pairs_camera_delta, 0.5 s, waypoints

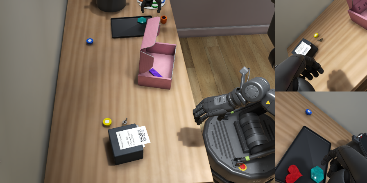R 70 -431 1548, 0 63 78, -100 0 1, 45, tips 15 6 124, 15 87 125, 6 44 74, -10 40 66, -22 39 59. L 262 92 1069, 0 62 78, 99 11 -8, 60, tips 15 -9 124, 21 -84 125, 4 -84 125, -13 -85 122, -27 -87 109. Base. Camera 1836, 0 -63 -78

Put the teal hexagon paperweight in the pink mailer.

R: position x=-46 y=-37 z=+34 rotation rx=+0.0 ry=+2.2 rz=+3.4 thumb thumb_x=+1 thumb_y=+1 thumb_z=+0 index index_x=+0 index_y=+0 index_z=+0 middle middle_x=+0 middle_y=+0 middle_z=+0 ring ring_x=+0 ring_y=+0 ring_z=+0 little little_x=+1 little_y=+0 little_z=-1 | L: rotation rx=+0.3 ry=-0.3 rz=-0.3 grip=+2 thumb thumb_x=+0 thumb_y=+0 thumb_z=+0 index index_x=+0 index_y=+0 index_z=+0 middle middle_x=+0 middle_y=+0 middle_z=+0 ring ring_x=+0 ring_y=+0 ring_z=+0 little little_x=+0 little_y=+0 little_z=+0 | base forward=-1 left=-1 turn_left=+0.0
